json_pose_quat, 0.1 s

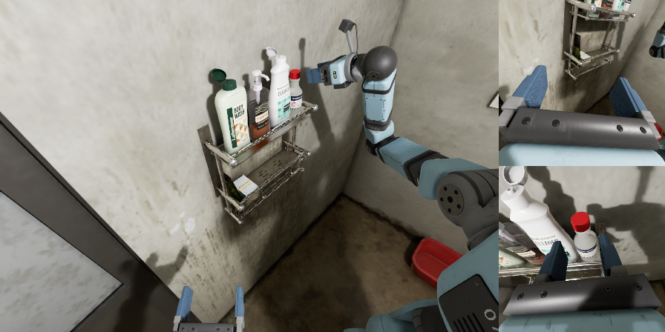R 328 -662 1588, 68 -65 -34, -69 -73 0, 49. L 600 -121 1379, 1 -100 0, -100 -1 0, 94. Camera 486 16 1867, 8 -72 -69, -100 -3 -8
{"right": {"position": [0.328, -0.662, 1.588], "rotation": [0.214, 0.760, -0.303, 0.534], "gripper": 0.049}, "left": {"position": [0.600, -0.121, 1.379], "rotation": [0.497, 0.502, -0.498, 0.503], "gripper": 0.094}}

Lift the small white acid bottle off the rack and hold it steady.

{"right": {"position": [0.345, -0.680, 1.578], "rotation": [0.197, 0.769, -0.279, 0.540]}, "left": {"position": [0.600, -0.122, 1.379]}}
